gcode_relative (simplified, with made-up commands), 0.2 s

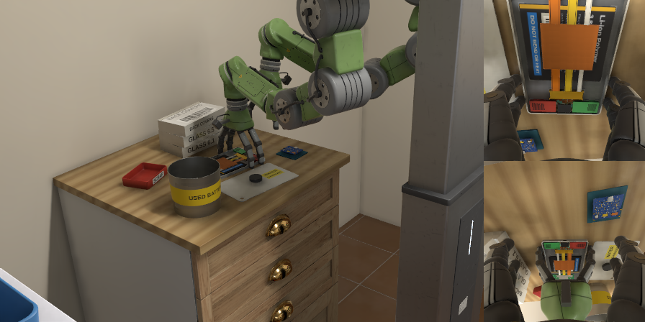R 487 -23 994, 3 26 -97, -99 12 0, 126, tips 19 -80 143, 18 80 143, -18 80 143, -18 -79 143. L 497 68 908, 0 0 -100, 99 -12 0, 125, tips 18 71 147, 18 -70 147, -18 -70 147, -18 71 147. Base. Camera -632 1230 1628, 63 -65 -41, -74 -67 -6

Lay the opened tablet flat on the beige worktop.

T1 G91 G1 X0.0 Y0.0 Z0.0 A0.0 B0.0 C0.0 S125.8
T2 G91 G1 X0.0 Y0.0 Z0.0 A0.0 B0.0 C0.0 S126.1
T2 M100 (thumb) 0.0 8.9 -2.3
T2 M100 (index) 0.0 -7.9 -2.2
T2 M100 (middle) 0.0 -8.8 -2.4
T2 M100 (ring) 0.0 8.3 -3.9
